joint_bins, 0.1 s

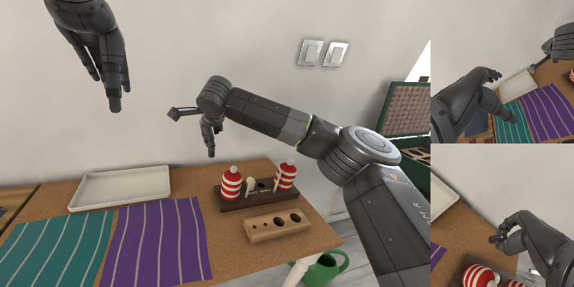R joints 114 32 -86 81 63 -86 47, 661 -198 174, -2 -21 -98, 100 -7 0, 16, tips 15 29 124, 24 59 126, 6 62 125, -10 43 56, -22 42 51. L joints 138 15 -78 75 -95 101 -120, 535 25 384, 0 0 -100, -100 0 0, 96, tips 15 12 123, 21 -106 124, 4 -106 125, -13 -107 122, -28 -104 102. Torso joints 156. Base. Head -19 19. Camera 190 -31 477, 80 -31 -51, -32 -94 7

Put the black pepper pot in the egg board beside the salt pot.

128 138 130 136 129 127 126 5 128 128 128 128 128 128 128 128 128 128 128 128 128 128 128 128 128 128 128 128 128 128 255 128 128 128 128 128 128 128 128 128 128 128 128 128 128 128 128 128 128 128 128 128
